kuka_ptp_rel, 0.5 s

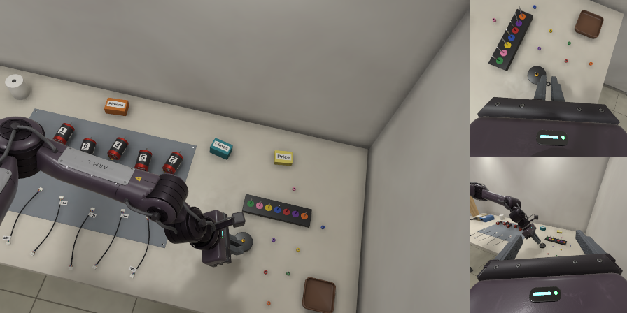R joints -5 66 2 119 -29 32 -126, 484 -158 294, 39 92 -7, 92 -38 12, 110. L joints 63 55 -80 107 -46 -27 -83, 550 150 65, 50 -26 -83, -46 -89 0, 9. Torso joints 720. Camera 324 -57 1033, 32 37 -87, 84 -54 8

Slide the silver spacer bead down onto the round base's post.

R: PTP_REL {A1 -0.25, A2 0.02, A3 0.23, A4 0.10, A5 0.04, A6 0.02, A7 0.00}
L: PTP_REL {A1 0.43, A2 -0.62, A3 0.52, A4 -4.91, A5 0.87, A6 2.58, A7 -2.49}
L: GRIP(7.7)
